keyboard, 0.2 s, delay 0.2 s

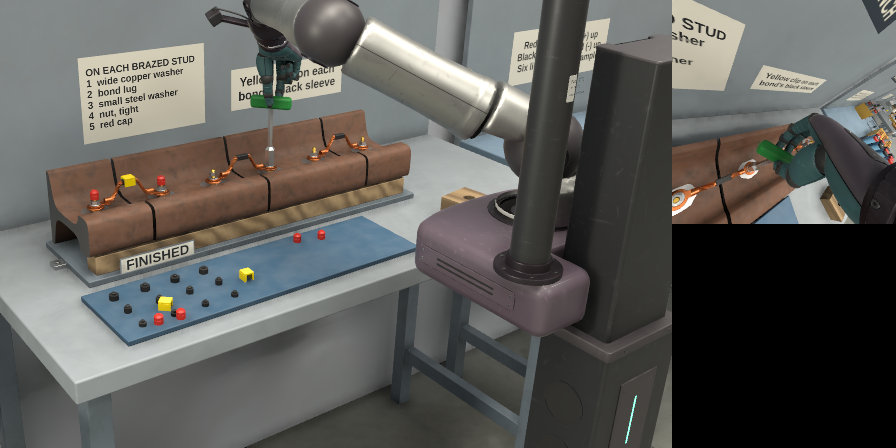R -105 499 1681, 0 100 1, 15 -1 99, 14, tips 14 33 124, 23 61 125, 5 62 125, -10 43 56, -22 42 51. Base. Camera 1539, 2 41 91, 100 -4 0

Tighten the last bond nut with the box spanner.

> a3 r9 s3 q8 x14
